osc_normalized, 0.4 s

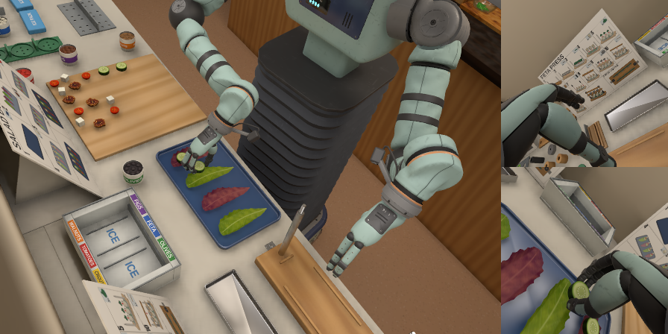R 450 -12 67, 0 -1 -100, 98 -18 0, 26, tips 13 21 105, 18 58 105, 4 59 105. L 506 404 285, 0 0 -100, -100 0 0, 81, tips 13 10 103, 18 -89 104, 3 -90 105. Base. Camera 963 446 908, -55 -34 -76, -68 71 17

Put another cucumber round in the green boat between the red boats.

[-0.002, -0.002, -0.015, 0.000, 0.000, 0.000, 0.73, 0.000, 0.000, 0.000, 0.000, 0.000, 0.000, 0.000, 0.000, 0.000, -0.001, -0.004, 0.002, 0.000, 0.000, 0.000, -1.00, 0.000, 0.000, 0.000, 0.000, 0.000, 0.000, 0.000, 0.000, 0.000, 0.000, 0.000, 0.000]
